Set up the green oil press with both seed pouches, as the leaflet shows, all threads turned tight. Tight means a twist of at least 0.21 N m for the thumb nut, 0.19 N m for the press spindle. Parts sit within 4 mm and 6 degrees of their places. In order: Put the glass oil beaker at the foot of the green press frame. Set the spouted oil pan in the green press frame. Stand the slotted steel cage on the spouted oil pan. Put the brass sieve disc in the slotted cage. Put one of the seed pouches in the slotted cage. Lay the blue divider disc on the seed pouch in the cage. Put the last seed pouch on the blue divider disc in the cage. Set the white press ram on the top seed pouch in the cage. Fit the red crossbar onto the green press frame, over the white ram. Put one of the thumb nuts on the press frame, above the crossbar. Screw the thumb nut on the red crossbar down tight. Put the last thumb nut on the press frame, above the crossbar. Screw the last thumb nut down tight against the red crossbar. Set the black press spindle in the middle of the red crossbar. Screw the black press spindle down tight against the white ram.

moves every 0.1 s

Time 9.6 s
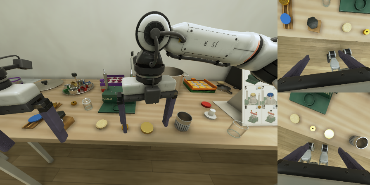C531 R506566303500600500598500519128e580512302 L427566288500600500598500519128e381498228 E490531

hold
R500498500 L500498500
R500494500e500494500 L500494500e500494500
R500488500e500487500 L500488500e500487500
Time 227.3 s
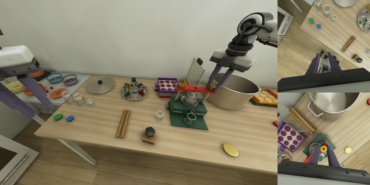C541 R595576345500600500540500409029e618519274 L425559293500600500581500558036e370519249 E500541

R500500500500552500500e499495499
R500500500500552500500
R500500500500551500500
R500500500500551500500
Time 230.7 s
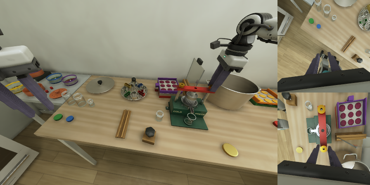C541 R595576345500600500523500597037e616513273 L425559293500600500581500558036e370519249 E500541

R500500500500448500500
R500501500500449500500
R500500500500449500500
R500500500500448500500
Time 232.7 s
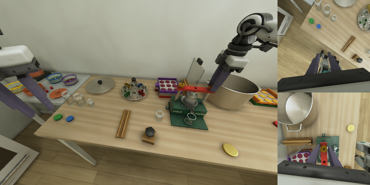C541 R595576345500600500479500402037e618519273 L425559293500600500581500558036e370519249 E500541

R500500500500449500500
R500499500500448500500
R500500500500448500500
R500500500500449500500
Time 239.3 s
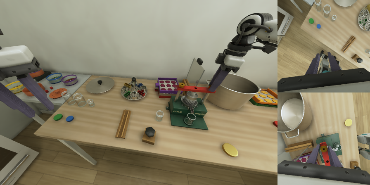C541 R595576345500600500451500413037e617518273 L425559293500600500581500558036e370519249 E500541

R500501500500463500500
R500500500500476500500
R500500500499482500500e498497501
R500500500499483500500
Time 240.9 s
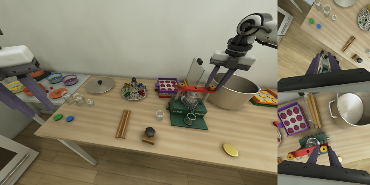C541 R595576345500600500586500449029e618521274 L425559293500600500581500558036e370519249 E500541

hold
R500500500500504500500
R500500500500522500500e500496498
R500500500500541500500
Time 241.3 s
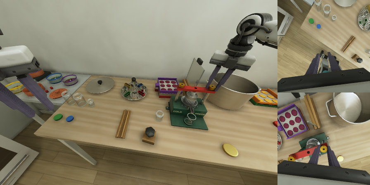C541 R595576345500600500578500437029e618520274 L425559293500600500581500558036e370519249 E500541

R500500500500549500500
R500500500500551500500
R500500500500552500500
R500500500500552500500e499495499
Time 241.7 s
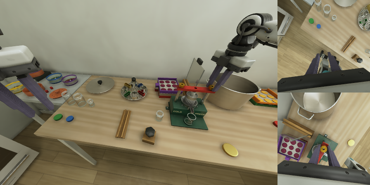C541 R595576345500600500512500401029e618520274 L425559293500600500581500558036e370519249 E500541

R500500500500551500500
R500500500500551500500
R500500500500552500500
R500500500500552500500
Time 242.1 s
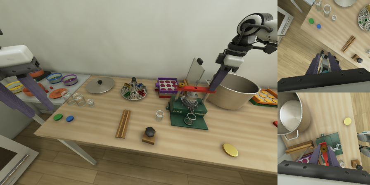C541 R595576344500600500438500421029e617518273 L425559293500600500581500558036e370519249 E500541

R500500501500552500500e498495501
R500500501500551500500
R500500501500551500500
R500500501500552500500
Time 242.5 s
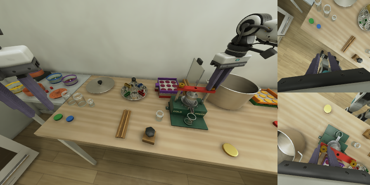C541 R595577345500600500401500488029e617517273 L425559293500600500581500558036e370519249 E500541

R500500501500552500500
R500500501500551500500e499495499
R500500501500551500500
R500500501500552500500
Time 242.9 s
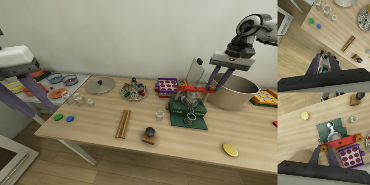C541 R595577345500600500421500562029e617515273 L425559293500600500581500558036e370519249 E500541

R500500501500552500500
R500500501500552499500
R501500500500551499500e498494499
R501500500500551500500
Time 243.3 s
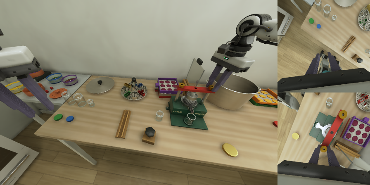C541 R594577345500600500488500599029e616514273 L425559293500600500581500558036e370519249 E500541

R500500500500552500500
R500500500500552500500
R500500500500551500500
R500500500500548500510e498494499
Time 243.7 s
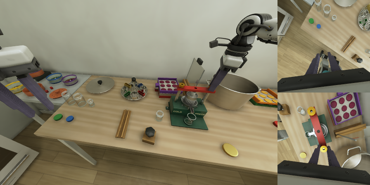C541 R594577345500600500562500578029e616513273 L425559293500600500581500558036e370519249 E500541

R500500500500531500508
R500500500500511500500
R500500500500502500500
hold
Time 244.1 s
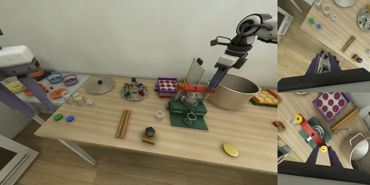C541 R594577345500600500581500558039e615511272 L425559293500600500581500558036e370519249 E500541

hold
hold
hold
R500500500500478500500
R500500500500457500500
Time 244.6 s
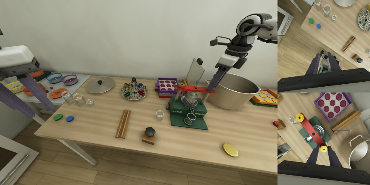C541 R594577345500600500573500569037e616512272 L425559293500600500581500558036e370519249 E500541

R501501500500450500500
R501501500500449500500
R500500500500449500500
R500500500500450500500e500500500
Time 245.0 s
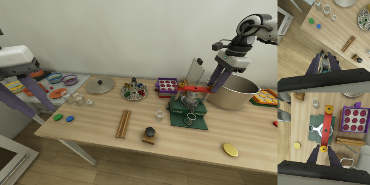C541 R595577345500600500504500600037e616514273 L425559293500600500581500558036e370519249 E500541

R500500500500450500500
R500499500500449500500
R500500500500449500500
R500500500501449500500
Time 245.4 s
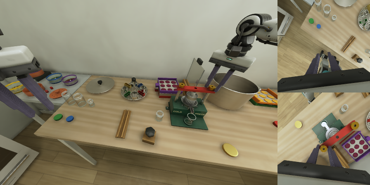C541 R595577345500600499433500575037e616515273 L425559293500600500581500558036e370519249 E500541

R500501500500449500500
R500500500500450500500
R500500500500450500500e500500500
R500500500500449500500
